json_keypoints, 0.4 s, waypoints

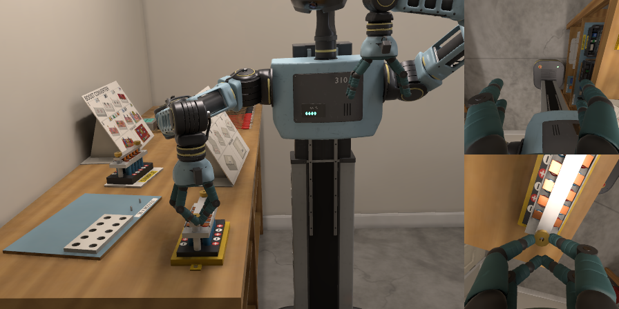R 565 -321 972, 0 0 -100, -39 92 0, 16, tips 18 -15 130, 19 17 131, -19 5 127, -19 -5 126. L 308 101 1187, 0 0 -100, 0 -100 0, 112, tips 19 66 131, 19 -66 131, -19 -66 131, -19 66 131. Base. Camera 1532 -133 1390, -96 -10 -28, -9 99 -5
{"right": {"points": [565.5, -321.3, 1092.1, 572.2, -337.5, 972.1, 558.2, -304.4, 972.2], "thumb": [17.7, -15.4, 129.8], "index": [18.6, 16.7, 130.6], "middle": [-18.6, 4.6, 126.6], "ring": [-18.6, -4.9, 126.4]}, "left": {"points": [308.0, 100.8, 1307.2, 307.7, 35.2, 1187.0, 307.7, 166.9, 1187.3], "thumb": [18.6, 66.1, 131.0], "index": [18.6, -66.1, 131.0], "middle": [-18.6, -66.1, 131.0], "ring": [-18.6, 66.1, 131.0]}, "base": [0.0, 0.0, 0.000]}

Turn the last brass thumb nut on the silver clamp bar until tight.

{"right": {"points": [567.2, -323.9, 1093.2, 569.1, -333.7, 973.1, 564.5, -313.1, 973.2], "thumb": [18.3, 12.8, 113.4], "index": [16.6, -27.3, 97.6], "middle": [-18.6, -24.5, 103.0], "ring": [-18.6, 24.8, 102.6]}, "left": {"points": [308.4, 101.3, 1306.9, 308.3, 35.5, 1186.9, 308.2, 167.2, 1187.0]}, "base": [0.5, 0.1, 0.000]}
